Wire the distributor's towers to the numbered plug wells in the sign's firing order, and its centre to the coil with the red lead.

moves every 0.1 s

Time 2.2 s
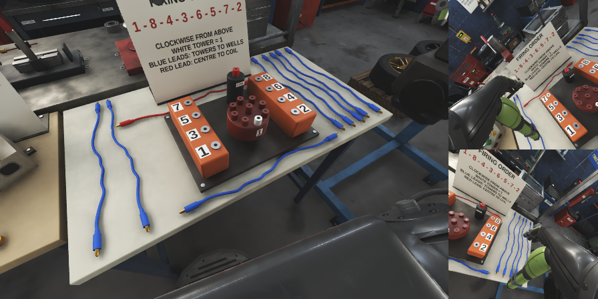C553 R580530349500600499468501595096t515488623i521606624m504606625r487607622l472604602e621521272 L476517330499600500532500405096t515512623i521394624m504394625r487393622l472396602e422497271 E481553

R499499499 L499499499
R499497499 L499497499
R499492499e500494500 L499492499e501493500
R499484499e501487500 L499485498e501485500
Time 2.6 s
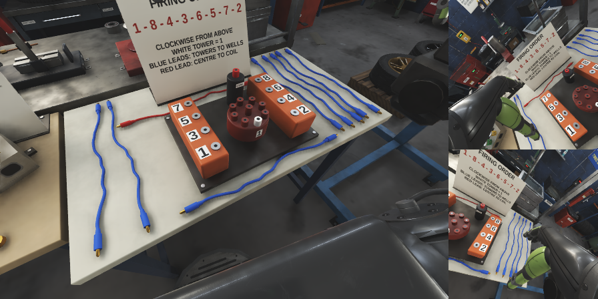C553 R580530349500600499468501595096t515488623i521606624m504606625r487607622l472604602e621521272 L476516330499600500532500405096t515512623i521394624m504394625r487393622l472396602e422498271 E481553

R499478499e500480500 L499478498e501479500
R499474499e499476500 L499474499e503477500
R499474499e499477500 L499474499e503478500
R499477498e500480500 L499478499e502479501
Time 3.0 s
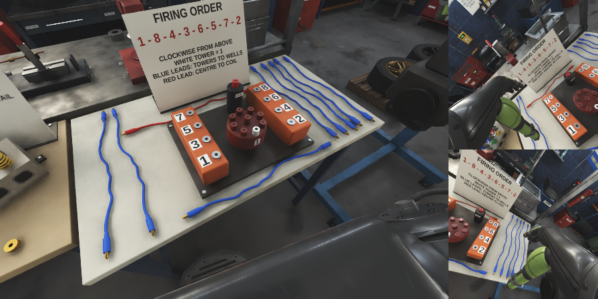C553 R580529349500600499468501595096t515488623i521606624m504606625r487607622l472604602e620520272 L476515330499600500532500405096t515512623i521394624m504394625r487393622l472396602e423498271 E481553

R499478498e500481500 L499479499e502480501
R499479499e501482500 L500480499e501480501
R499478499e501481500 L500479498e501479500
R499478499e500480500 L499478498e501479500
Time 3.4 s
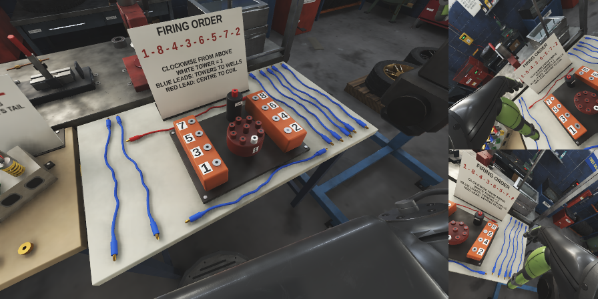C553 R580529349500600499468501595096t515488623i521606624m504606625r487607622l472604602e620520272 L476515330499600500532500405096t515512623i521394624m504394625r487393622l472396602e423498271 E481553

R499478498e500481500 L498479498e501480500
R499480498e501483500 L499480498e501481501
R500480498e501482500 L499480498e501480501
R500483499e502484500 L499483498e500481501
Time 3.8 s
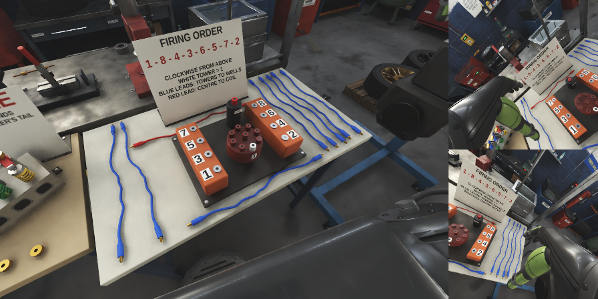C553 R580529349500600499468501595096t515488623i521606624m504606625r487607622l472604602e620521272 L476515330499600500532500405096t515512623i521394624m504394625r487393622l472396602e423498271 E481553

R499487499e503489501 L499488498e499484501
hold
hold
hold
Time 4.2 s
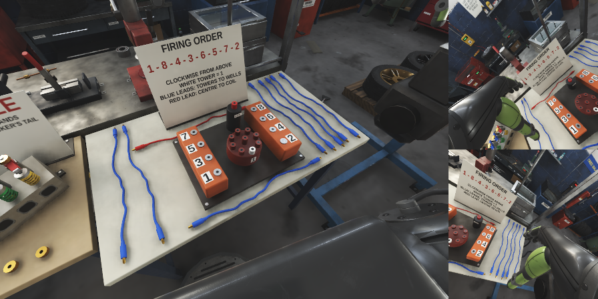C553 R580531349500600499468501595096t515488623i521606624m504606625r487607622l472604602e621521272 L476517330499600500532500405096t515512623i521394624m504394625r487393622l472396602e422497271 E481553

hold
hold
R499498498
B500495502
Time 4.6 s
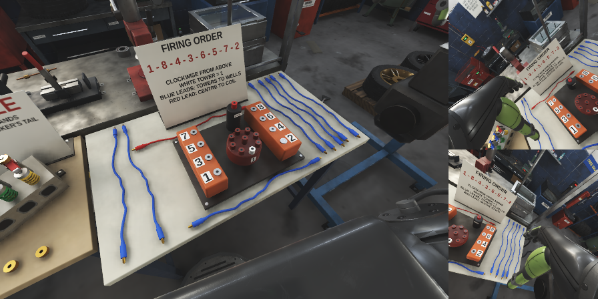C553 R580530349500600499468501595096t515488623i521606624m504606625r487607622l472604602e621521272 L476517330499600500532500405096t515512623i521394624m504394625r487393622l472396602e422497271 E481553

B500487504
B500477507
B500470510
B501462513
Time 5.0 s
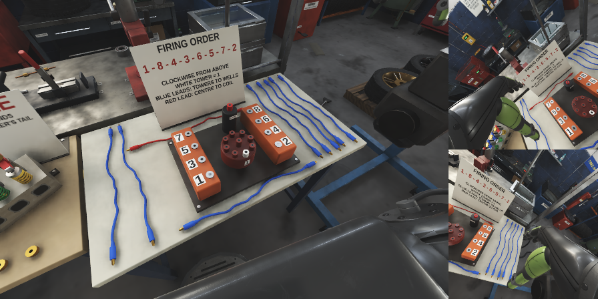C553 R580530349501600499468501595096t515488623i521606624m504606625r487607622l472604602e620521271 L476517330500600500532500405096t515512623i521394624m504394625r487393622l472396602e422497271 E481553

B501456514
L501499500 B501451516
B501448517
B501447518
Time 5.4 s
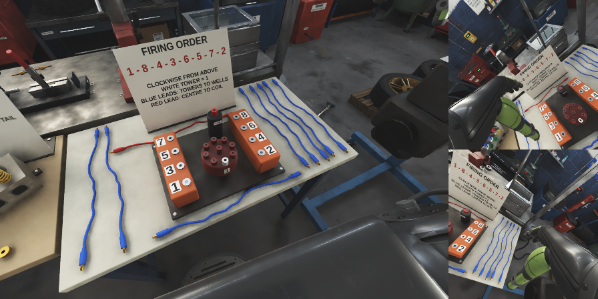C553 R580530350500600499468501595096t515488623i521606624m504606625r487607622l472604602e619521270 L476517330499600500532500405096t515512623i521394624m504394625r487393622l472396602e420497270 E481553

B501447517
B501448517
B501450516
B501453516
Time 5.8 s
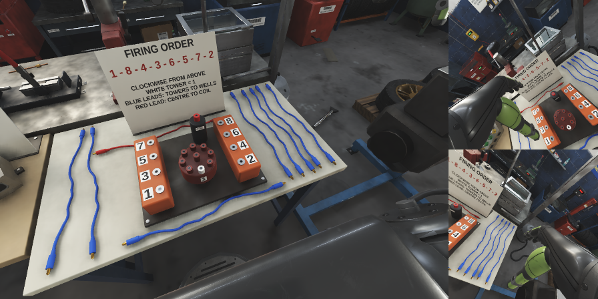C553 R580530349500600499468501595096t515488623i521606624m504606625r487607622l472604602e618521270 L476517330499600500532500405096t515512623i521394624m504394625r487393622l472396602e419497270 E481553

B501459514
B500465512
B500473509
B500481506
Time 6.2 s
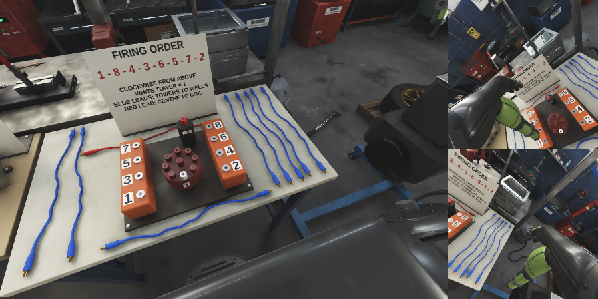C553 R579531349500600499468501595096t515488623i521606624m504606625r487607622l472604602e618520271 L475517330499600500532500405096t515512623i521394624m504394625r487393622l472396602e419497270 E481553

B500489503
hold
hold
hold
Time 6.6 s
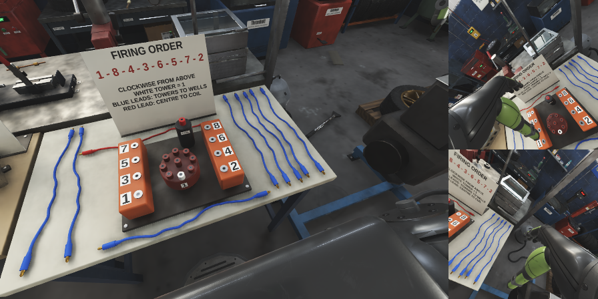C553 R579530349501600499468501595096t515488623i521606624m504606625r487607622l472604602e621520272 L475517330500600500532500405096t515512623i521394624m504394625r487393622l472396602e421497270 E481553

hold
hold
L502499499 E501500
E516503
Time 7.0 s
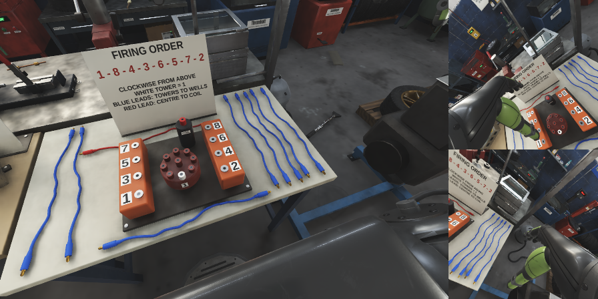C553 R581530349500600499468501595096t515488623i521606624m504606625r487607622l472604602e621521271 L477517330499600500532500405096t515512623i521394624m504394625r487393622l472396602e422497271 E482553

E541509
E564513
E570515
E554511
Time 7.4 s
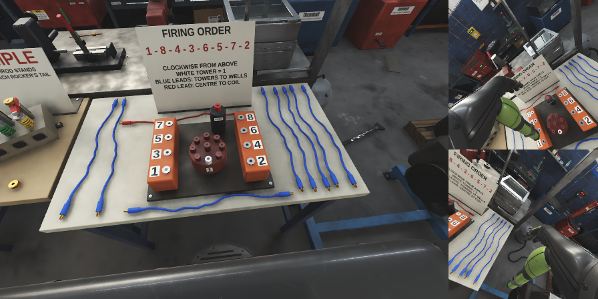C556 R607529326500600499492501600096t515488623i521606624m504606625r487607622l472604602e627520241 L501516334499600500508500400096t515512623i521394624m504394625r487393622l472396602e434496290 E496556

hold
hold
hold
hold
hold
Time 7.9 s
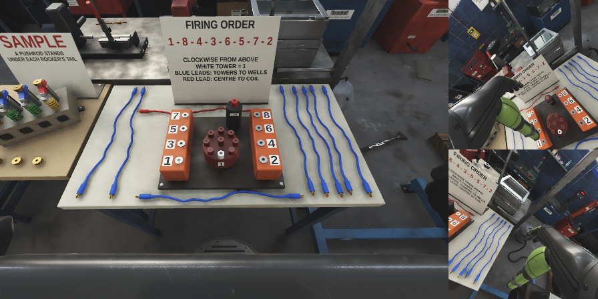C557 R613529319500600499499501600096t515488623i521606624m504606625r487607622l472604602e627520232 L508516334499600500501500400096t515512623i521394624m504394625r487393622l472396602e438496294 E500557

hold
hold
hold
Ri501500500r500487501l500497502
Ri502500500m501500500r500460494l502476507
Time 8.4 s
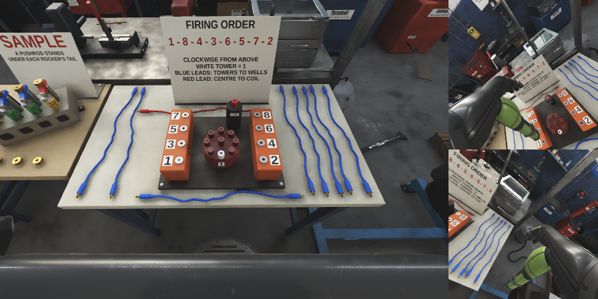C557 R613529319500600499499501600096t515488623i521606624m504606625r487604622l472604602e628520232 L509516334499600500501500400096t515512623i521394624m504394625r487393622l472396602e438496294 E500557

Rm502500500r502439468l506444494
Ri502500500m502500500r503448451l507438465
Rr502474452l505460454
Rr501494472l502489463
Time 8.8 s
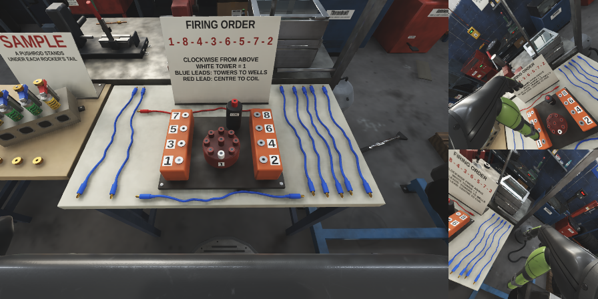C557 R613529319500600499499501600096t515488623i524605624m506606625r490540572l479537569e628520232 L509516334499600500501500400096t515512623i521394624m504394625r487393622l472396602e438496295 E500557

Rl500500487
Rr500500498l501500497
Rr500500499l501500498
Rl500501497 Li501500500r500513502l500503502
Li502500500m501500500r501546492l502524507
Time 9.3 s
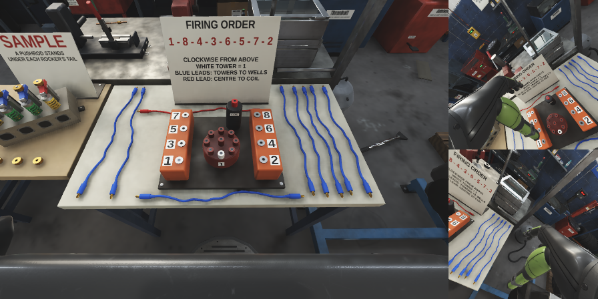C557 R613529319500600499499501600096t515488623i524605624m506606625r490540566l479539560e628520232 L509516334499600500501500400096t515512623i522395624m504394625r488400623l472397603e438496294 E500557

Lm502500500r502562468l506556494
Li502500500r502551450l507562465
Lr501522455l505540454
Lr501505476l502511463
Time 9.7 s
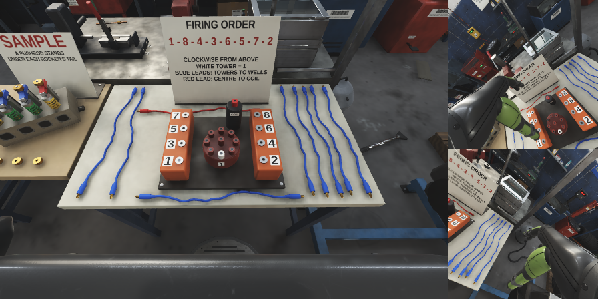C557 R613529319500600499499501600096t515488623i524605624m506606625r490540566l478539560e628520232 L509516334499600500501500400096t515512623i524395624m506394625r489460573l479463569e438496295 E500557

Lr501501493l500500487
Rt500502501i500497501m500498500 Lt500498501i500503501m500502500r501500495l500499494
R496503500500497500500t500512501i500485501m500488500 L493505499500502499500t500488501i500515501m500512500e491501500
R494509502499494500500t500511501 L486514498501506499500e477506502
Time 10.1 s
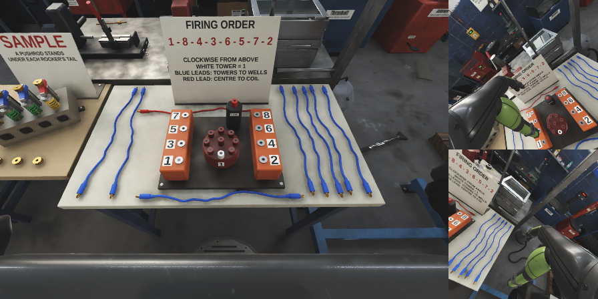C557 R613531319500600499496501600088t515494624i524596626m506600625r490540566l478539560e627520233 L507518334500600500498500400088t515506624i524404626m506400625r490460566l478461560e436496295 E500557

R491516504499491500500t500514501i500489500m500488500 L477522497501510498500t500486501i500511500m500512500e464514505
R488520506499488500500t500512500i500490500m500488500 L472528497501513497500t500488500i500510500m500512500
R486524506499486500500t500512500i500489500m500488500 L469531496502515497500t500487500i500511500m500512500
R485526505498485501500t500512500i500489500m500488500 L470533495503515497500t500488500i500511500m500512500
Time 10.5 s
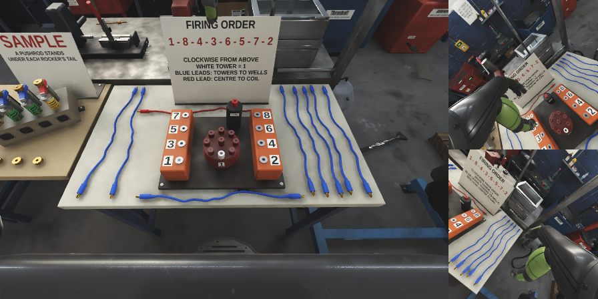C557 R608540322500600496478504597059t515509624i524582626m506585625r490540566l478539560e630525235 L496531333504600503478504402058t515490624i524418626m506415625r490460566l478461559e418505296 E500557

R485528504498485502500t500511500i500490500m500488500 L470535493504515497500t500489500i500510500m500512500
R486528503499486502500i500497499m500496499 L470536493504515497500t500493499i500503499m500504499
R486527501499486502500t500499500i500498500m500499500 L470536492504514497500t500502500i500502500m500501500e455535486
R486528500499485502500t500502500i500498500m500497500 L470537492504513498500t500501500i500502500m500501500
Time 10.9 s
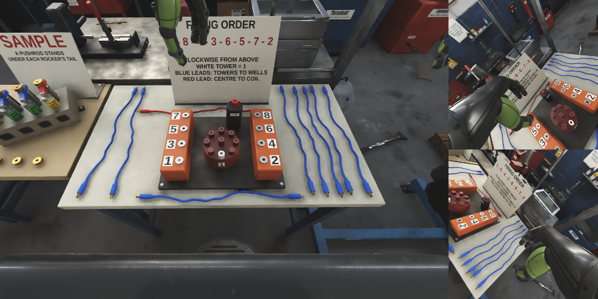C557 R603552323498600494459505591045t515517625i524576625m506578625r490540566l478539560e632533239 L485545330509599507460510409045t515483624i524424625m506422625r490460566l478461559e397521293 E500557

R486529499499485502500t501516497i499490499m500490498r500500499l501500499 L469538491505513498500t501483497i499511499m500510498r500500498l500500499
R486529499499486502500t500501500i500498500m500499500l501500500 L470537491505513498500t500499500i500501500m500501500r499500500l501500500
R485529498500486502500t500499500m501500500r500500501 L471538490505512499500t501483497i499508498m500508498r500500499l501500499
R485529496500486502500t499494501m500503501r500500501 L471538490505512500500t499506501i500495500m500497501r500500501l500500501
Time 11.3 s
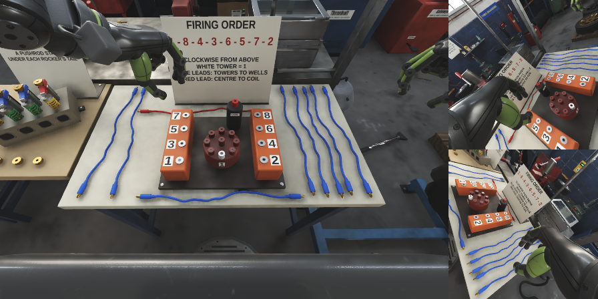C557 R596567323496600492438504578039t515520624i524573625m506575625r490540566l479539560e634541241 L471564326513598513442518421029t516473623i523431624m506428624r490460565l479461559e380538281 E500557

R486529495500486502500 L471538489505512500500
R486529495500486503500 L470538488506512501500i501495501
R486530494500485502500 L470539487505512501500
R486530493501486502500 L471538487504512502500
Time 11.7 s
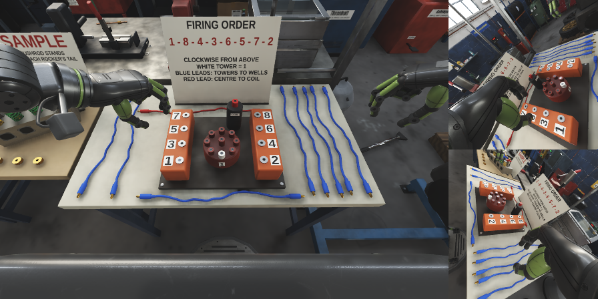C557 R590580321495599491422502562040t515519624i524574625m506575625r490540566l479539560e634547242 L459581321515597518428523435039t515480624i524426625m506425625r490460566l478461560e370549261 E500557

R485531492501486502500 L470538487504512503500
R485530491501486502500 L469537487504512503500
R486530490501486501500 L468535486503512504500
R485531490501486501500 L469534485502512504500
